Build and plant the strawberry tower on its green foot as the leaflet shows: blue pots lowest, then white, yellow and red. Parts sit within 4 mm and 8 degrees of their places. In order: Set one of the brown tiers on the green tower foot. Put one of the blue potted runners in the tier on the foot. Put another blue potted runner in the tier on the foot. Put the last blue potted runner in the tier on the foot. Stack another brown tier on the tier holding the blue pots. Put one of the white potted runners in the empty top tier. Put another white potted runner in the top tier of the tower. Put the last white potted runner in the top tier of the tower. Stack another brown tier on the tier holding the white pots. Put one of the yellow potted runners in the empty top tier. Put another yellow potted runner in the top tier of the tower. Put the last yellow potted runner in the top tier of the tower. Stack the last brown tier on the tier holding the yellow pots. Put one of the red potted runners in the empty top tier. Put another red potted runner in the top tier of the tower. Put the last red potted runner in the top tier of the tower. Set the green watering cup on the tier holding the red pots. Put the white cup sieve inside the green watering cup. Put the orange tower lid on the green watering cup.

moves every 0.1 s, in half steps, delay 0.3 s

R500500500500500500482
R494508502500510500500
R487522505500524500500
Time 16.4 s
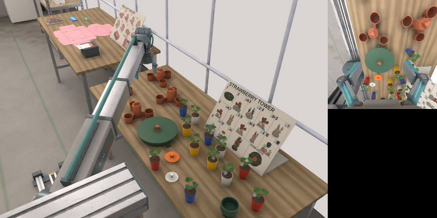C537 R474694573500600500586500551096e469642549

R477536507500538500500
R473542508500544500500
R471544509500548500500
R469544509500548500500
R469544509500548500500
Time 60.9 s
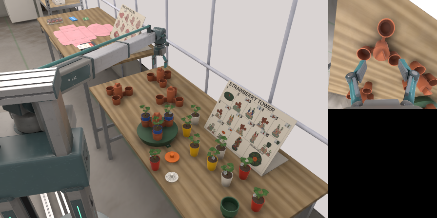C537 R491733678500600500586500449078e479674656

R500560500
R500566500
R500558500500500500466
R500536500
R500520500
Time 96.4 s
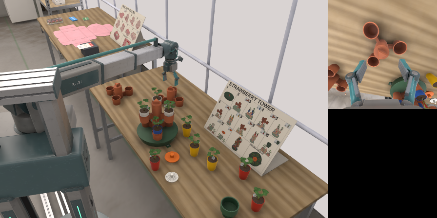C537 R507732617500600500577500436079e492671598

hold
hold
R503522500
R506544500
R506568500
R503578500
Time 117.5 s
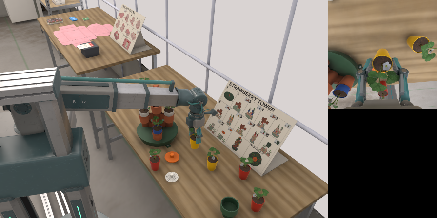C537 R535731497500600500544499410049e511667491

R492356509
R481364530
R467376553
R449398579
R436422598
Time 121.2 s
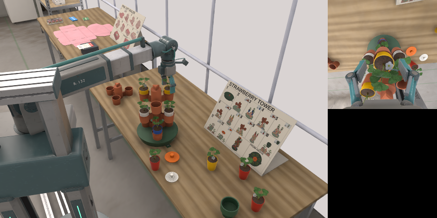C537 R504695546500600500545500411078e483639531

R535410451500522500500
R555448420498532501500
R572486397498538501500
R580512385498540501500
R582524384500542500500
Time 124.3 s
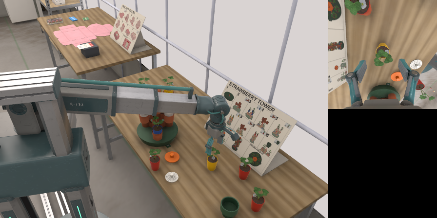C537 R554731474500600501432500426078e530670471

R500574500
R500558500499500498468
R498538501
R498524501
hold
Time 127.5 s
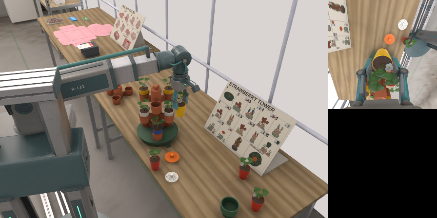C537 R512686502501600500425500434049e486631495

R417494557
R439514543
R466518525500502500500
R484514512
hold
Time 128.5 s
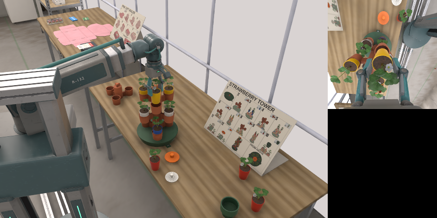C537 R489683518500600500423500437049e467629506

R498564501
R498564501
R500550500
R500536500501500502529
R500522500
R500512500
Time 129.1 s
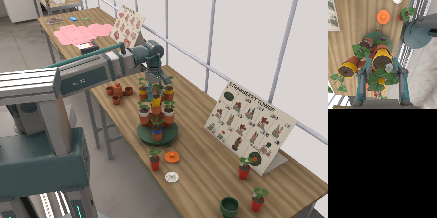C537 R489692518500600500423500436049e467638506

R500506500
hold
hold
hold
hold
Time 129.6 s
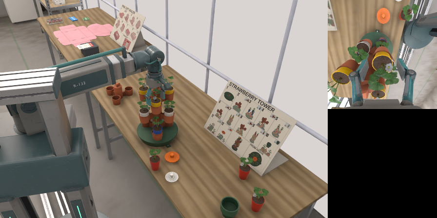C537 R489696518500600500423500437078e467640506

hold
R500462500
R500422500
R498382504499498498500
R492370512500496500500
R476382539500492500500
R458406571500488500500
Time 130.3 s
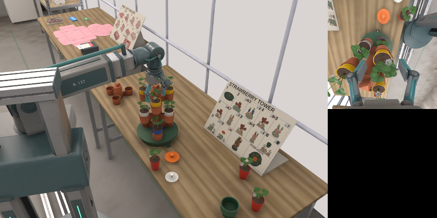C537 R489687518500600500423500436078e467633506

R441446599500486500500
R431480616498486501500
R426508622498486501500
R426524625500486500500
R426536625501486502500
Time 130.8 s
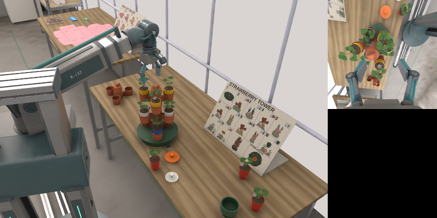C537 R481670531500600500428500431078e461619517

R426542625501486502500
R426544622501486502500
R426544622501486502500
R428546621503486500500
R428546621503486500500
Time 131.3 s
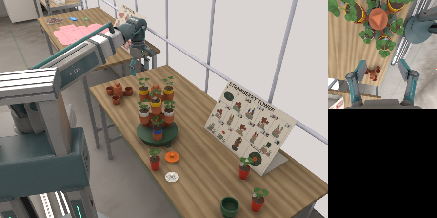C537 R466676556500600499435499424078e450624538

R428546621503486500500
R426546622500486500500
R426546622500486500500
R426546622500486500500
R428546621501486502500
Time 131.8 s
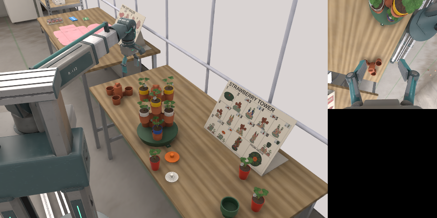C537 R452685580500600500442500418078e439631559

R428548621501486502500
R429552620501486502500
R429558617501486502500
R434566613501486502500
R437578608501486502500
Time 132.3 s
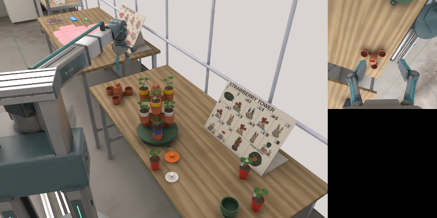C537 R437695604500600500450500413078e428639581

R444592597500486500500
R450606580500486500500
R465618557502488499500
R478622535503488500500
R490610516501490502500
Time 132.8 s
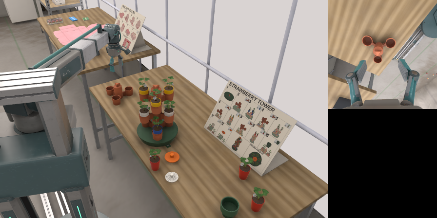C537 R425711625500600499459499409078e418653601

R495590507
R498558501
hold
hold
hold
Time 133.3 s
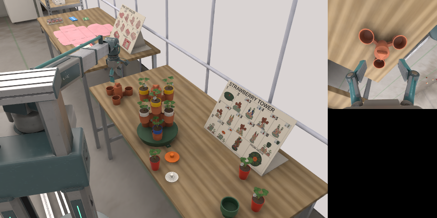C537 R422731629500600500465500406078e416670606

hold
R503516500
R504530502
R504536502
R504534502
R503546500
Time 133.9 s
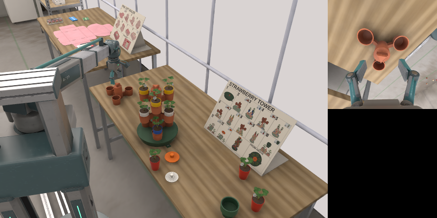C537 R422734629500600500465500406078e416673606

R500562500
R500566500
R500556500502500499466
R500538500
R500522500
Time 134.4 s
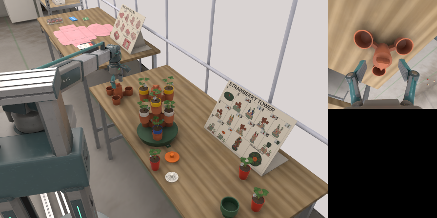C537 R423743630500600500465500406078e417682606

hold
hold
hold
hold
hold
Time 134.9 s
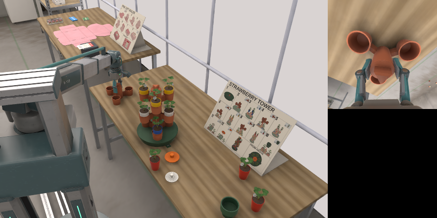C537 R423749630500600500465500406052e417686606

R500480500500496500490
R500454500500492500500
R500416500500486500500
R499388498500482500500
R500366500500478500500
R500358500500476500500
R500354500500474500500
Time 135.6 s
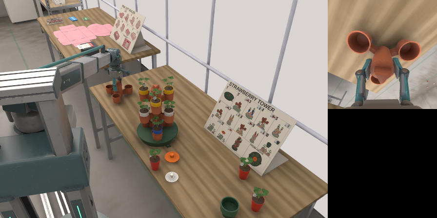C537 R423742630500600501469501405051e416677606

R500354497500474500500
R508354491500474500500
R517358483500474500500
R534368465500474500500
R550380448500474500500
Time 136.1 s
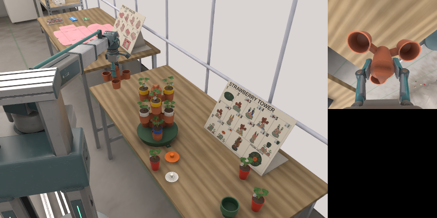C537 R423713630500600501486501401051e416652605

R567396431499474498500
R576410420499474498500
R586424412499474498500
R592434407500474500500
R593442403498474501500
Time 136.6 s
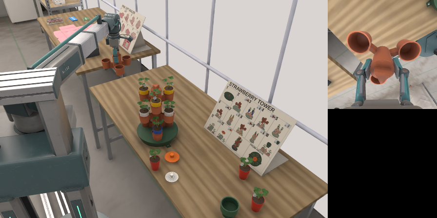C537 R431689621500600501504501400051e425632595

R593446400500474500500
R591450397499474498500
R588450394499474498500
R584450392499474498500
R581448389500474500500
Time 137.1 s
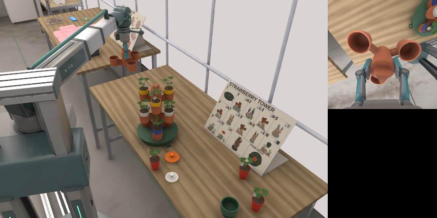C537 R449676602500600501522501402051e440622578

R576448386500474500500
R573448383499474498500
R569450382499474498500
R565450380499474498500
R562452377500472500500
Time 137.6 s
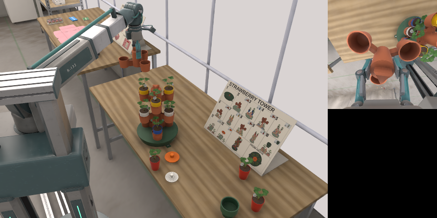C537 R466666581500600501539501408051e453614558

R560456374500472500500
R560470371497474500500
R560488374499474498500
R553520387499476498500
R543550407499476498500
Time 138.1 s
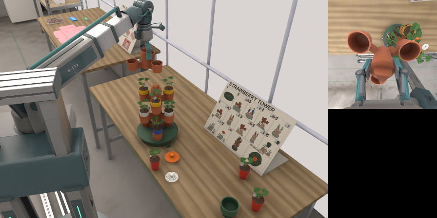C537 R479657557500600501555501417051e463607537

R527568437497482500500
R517570464499488498500
R505550485500494500500
R502526496
hold
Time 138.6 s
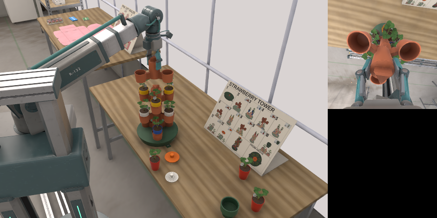C537 R488663537500600500568500426051e469614522

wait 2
R500500500
R500504500
R499508498
R497512500
R497514500
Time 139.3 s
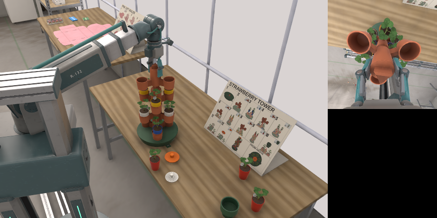C537 R489668536500600500569500428051e469617522

R498514501
R500514500
R500512500
R500512500
R500512500
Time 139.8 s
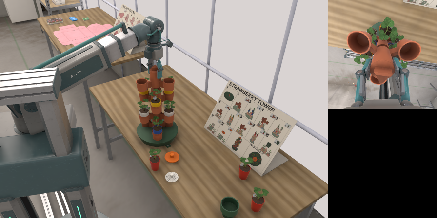C537 R488671536500600500569500428051e468619522

R500512500
R500512500
R500512500
R500514500
hold
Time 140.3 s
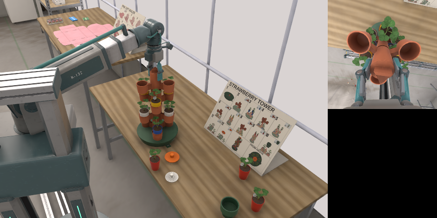C537 R488673536500600500569500428051e468622522

hold
hold
R500502500500498500527
hold
hold
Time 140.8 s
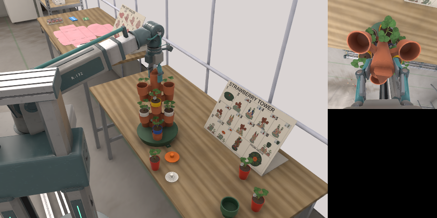C537 R488675536500600501569500428051e468623521

hold
hold
hold
R500498500
R500470500
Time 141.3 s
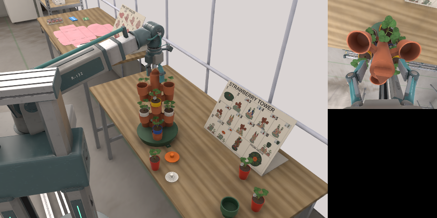C537 R488676536500600501570500428078e468623521

R500432500
R509398492
R522382483
R551412461
R578456440
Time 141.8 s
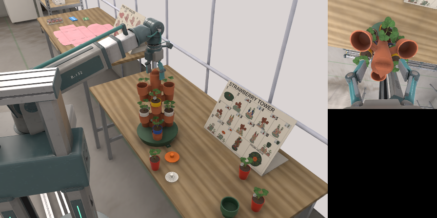C537 R489668536500600501570500428078e469617521

R597508426
R605540419
R603562421
R602572422
R599578425
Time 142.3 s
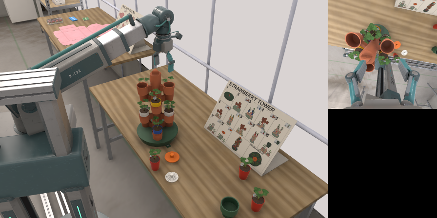C537 R503659525500600501570501428078e482609513

R599582425
R597582426
R597582426
R597582426
R597582426
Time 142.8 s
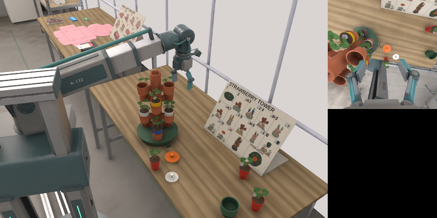C537 R523675510499600501570501428078e500622501

R597582426
R597580426
R596582424
R597582426
R597582426
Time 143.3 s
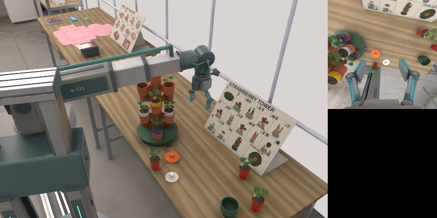C537 R542691496499600501570501428078e518636489

R597582426
R597582426
R596582424
R597582426
R596582427
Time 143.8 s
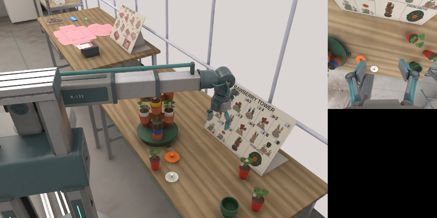C537 R562707481500600501570501428078e537650477

R594580429
R591576431
R579566439
R563554451
R541534467
